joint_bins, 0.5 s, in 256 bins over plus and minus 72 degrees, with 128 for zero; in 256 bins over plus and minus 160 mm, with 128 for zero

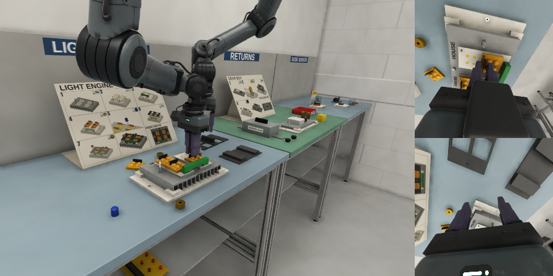R joints 47 41 -97 104 -59 -38 18, 293 -182 114, 0 0 -100, -81 -59 0, 61. L joints 8 7 -62 86 -59 -78 30, 203 -42 82, 0 0 -100, -100 0 0, 14. Torso joints 743. Base. Camera -316 488 381, 62 -72 -32, -74 -67 5

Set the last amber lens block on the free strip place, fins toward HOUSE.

127 100 131 104 122 128 134 165 106 144 156 155 115 122 137 99 128 128 128 128
